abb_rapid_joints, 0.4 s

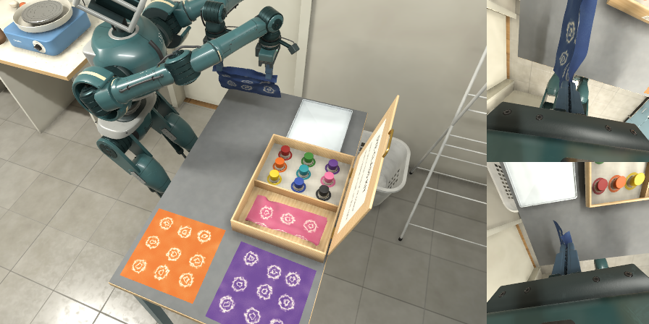R joints 113 -15 -98 38 -65 99 -130, 508 101 263, -1 0 -100, 8 -100 0, 2. L joints 111 32 -79 116 -63 101 -87, 329 84 267, -1 0 -100, 8 -100 0, 2. Torso joints 351. Base. Camera 833 -858 1091, -26 55 -79, 93 37 -5
T_ROB_R: MoveAbsJ [113.0,-15.5,-98.2,38.2,-64.7,99.2,-130.3], vmax, fine, tool0;
T_ROB_R: g_MoveTo 2.0;
T_ROB_L: MoveAbsJ [111.4,31.7,-79.5,115.6,-63.0,101.1,-87.4], vmax, fine, tool0;
T_ROB_L: g_MoveTo 1.8;
Set_torso [351.2];
Set_base [0.0,0.0,0.0];

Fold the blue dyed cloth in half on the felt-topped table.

T_ROB_R: g_MoveTo 4.6;
T_ROB_L: MoveAbsJ [111.4,31.8,-79.4,115.6,-62.9,101.1,-87.3], vmax, fine, tool0;
Set_base [0.9,-59.3,-0.4];
